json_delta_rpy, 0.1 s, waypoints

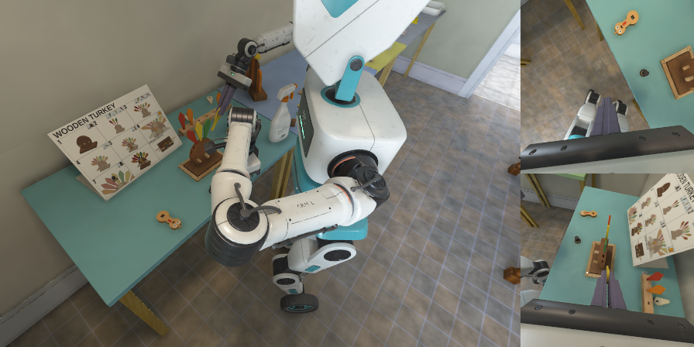R 415 -291 191, 39 43 -81, 77 -64 3, 4. L 316 84 182, 0 0 -100, 50 -87 0, 0. Base. Camera 306 578 820, -6 -65 -75, -100 1 7

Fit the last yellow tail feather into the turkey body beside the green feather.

{"right": {"position": {"x": 6.2, "y": 27.9, "z": -4.0}, "rotation": {"roll": 4.7, "pitch": -1.3, "yaw": -0.4}, "grip": 0.00}, "left": {"position": {"x": 0.1, "y": 0.1, "z": 0.7}, "rotation": {"roll": 0.1, "pitch": 0.1, "yaw": -0.1}}}
